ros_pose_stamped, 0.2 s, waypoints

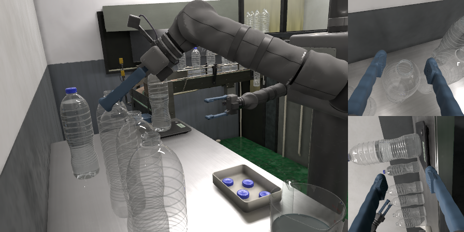R 374 -384 75, 99 16 0, 0 0 -100, 70. L 817 188 308, 77 -25 -59, -31 -95 0, 70. Camera 811 816 437, -20 -94 -29, -97 23 -8
right_pose: {position: {x: 0.3740, y: -0.3845, z: 0.0754}, orientation: {x: -0.540, y: 0.458, z: -0.457, w: 0.538}}
right_gripper: {position: 0.0701}
left_pose: {position: {x: 0.8169, y: 0.1884, z: 0.3083}, orientation: {x: 0.881, y: -0.141, z: 0.446, w: 0.072}}
left_gripper: {position: 0.0700}

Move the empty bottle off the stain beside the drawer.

right_pose: {position: {x: 0.3740, y: -0.3844, z: 0.0754}, orientation: {x: -0.539, y: 0.458, z: -0.458, w: 0.538}}
left_pose: {position: {x: 0.8008, y: 0.1941, z: 0.3203}, orientation: {x: 0.881, y: -0.141, z: 0.447, w: 0.072}}
